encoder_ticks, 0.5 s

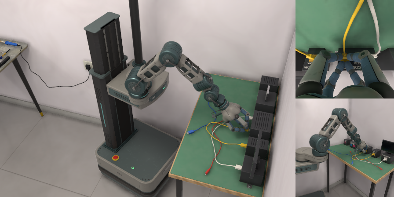R joints 51 -70 35 106 3 -7 -42, 712 45 61, 69 19 -70, 29 81 51, 12, tips 0 -20 157, 20 0 157, 0 11 153, -11 0 153. Torso joints 519. Camera 1088 -1202 1401, -47 58 -67, 81 59 -6
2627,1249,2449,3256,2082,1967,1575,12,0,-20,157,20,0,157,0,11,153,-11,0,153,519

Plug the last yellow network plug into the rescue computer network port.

2620,1255,2469,3239,2085,1938,1574,0,0,-6,150,-4,0,143,0,-2,145,3,0,145,519
